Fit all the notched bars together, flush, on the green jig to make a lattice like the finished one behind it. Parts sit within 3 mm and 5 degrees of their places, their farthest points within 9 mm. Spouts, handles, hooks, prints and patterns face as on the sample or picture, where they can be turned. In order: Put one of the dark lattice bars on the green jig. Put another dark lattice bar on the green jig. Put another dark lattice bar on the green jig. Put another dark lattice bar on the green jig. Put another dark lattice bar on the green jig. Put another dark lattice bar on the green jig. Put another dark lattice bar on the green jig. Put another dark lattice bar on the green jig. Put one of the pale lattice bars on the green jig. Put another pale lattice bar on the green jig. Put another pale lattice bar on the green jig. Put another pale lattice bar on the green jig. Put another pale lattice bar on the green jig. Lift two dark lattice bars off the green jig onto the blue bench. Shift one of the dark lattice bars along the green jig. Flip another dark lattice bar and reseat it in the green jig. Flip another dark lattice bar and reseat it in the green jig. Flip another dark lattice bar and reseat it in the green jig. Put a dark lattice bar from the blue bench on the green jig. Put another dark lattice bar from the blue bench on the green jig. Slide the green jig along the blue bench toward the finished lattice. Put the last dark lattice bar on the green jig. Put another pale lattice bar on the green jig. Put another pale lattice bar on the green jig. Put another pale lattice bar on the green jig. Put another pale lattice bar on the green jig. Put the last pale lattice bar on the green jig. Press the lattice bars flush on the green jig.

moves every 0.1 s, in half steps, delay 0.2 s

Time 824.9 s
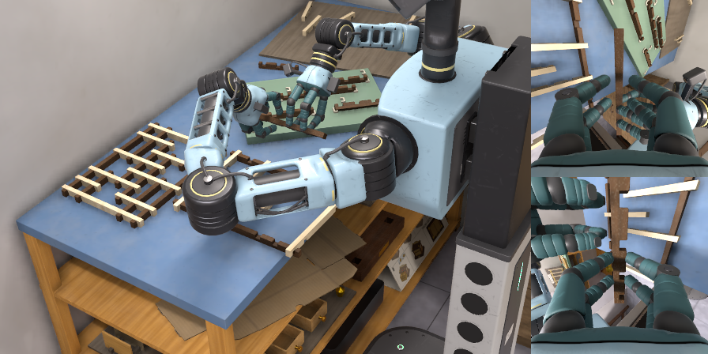C537 R505737609460571441539571559012t519486630i519514630m481514630r481485630e587725679 L488734613541571558539429559023t519519631i519480631m481481631r481519631e465705504

L511516512
hold
hold
Lt500495500i500505500m500505500r500495500
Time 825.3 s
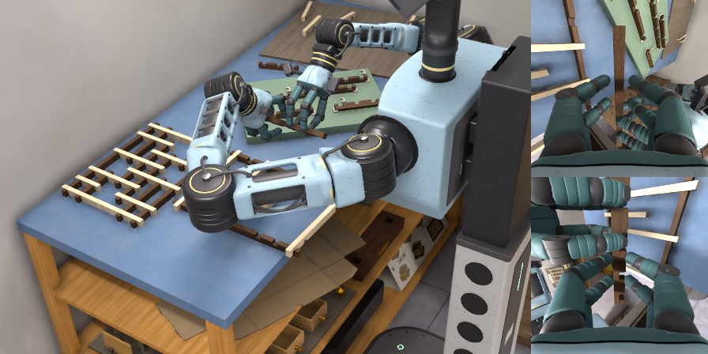C537 R505737609460571441539571559012t519486630i519514630m481514630r481485630e587725679 L490738616541571557539429559023t519519631i519480631m481481631r481519631e464707508

hold
Li500505500m500505500
Lt500495500i500505500m500505500r500495500
Lt500495500i500505500m500505500r500495500
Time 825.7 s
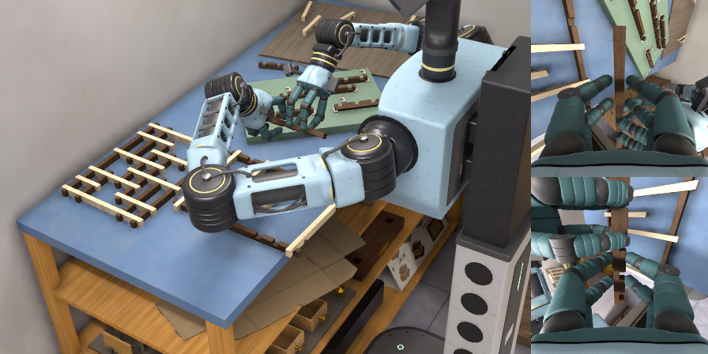C537 R505737609460571441539571559012t519486630i519514630m481514630r481485630e587725679 L490738616541571557539429559016t519515631i519484631m481484631r481516631e464707508

Li500505500m500505500r500495500
Lt500499500i500503500m500501500r500501500
Lt500496498i500508497m500508497r500493497
Lt500491496i500514493m500515493r500485493
Lt500487494i500519490m500520490r500480490
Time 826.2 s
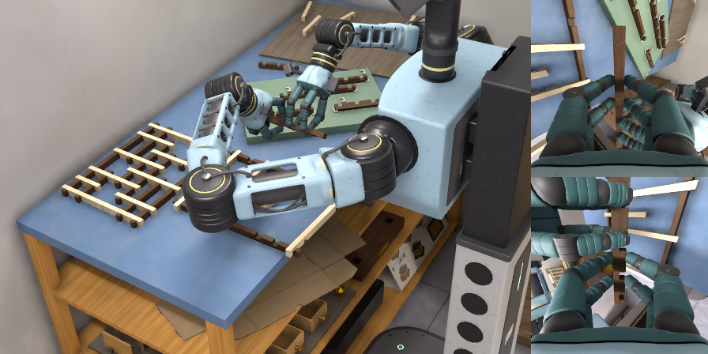C537 R505737609460571441539571559012t519486630i519514630m481514630r481485630e587725679 L490738616541571557539429559008t519512631i519487632m481487632r481513632e464707508

Rt500509497i500485494m500487495r500513496
Rt500503499i500495499m500495499r500504499 Lt500489495
Rt500499500i500501500m500501500r500499500
Rt500497500i500503500m500503500r500497500
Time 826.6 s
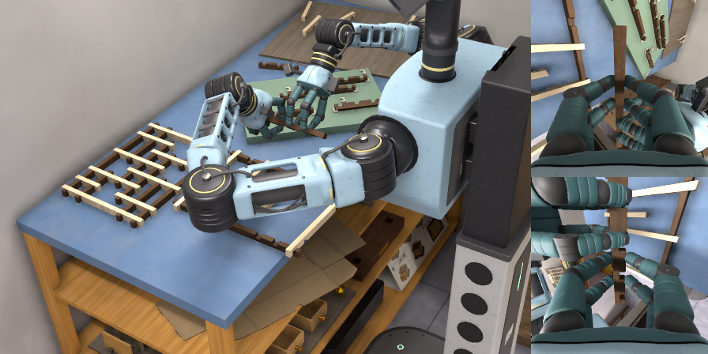C537 R505737609460571441539571559012t519486630i519514630m481514630r481486630e587725679 L490738616541571557539429559004t519510630i519490630m481489631r481511630e464707508

Rt500495500i500505500m500505500r500495500 Li500516492
Rt500492500i500509500m500508500r500491500
Rr500493500
Rt500496500i500505500
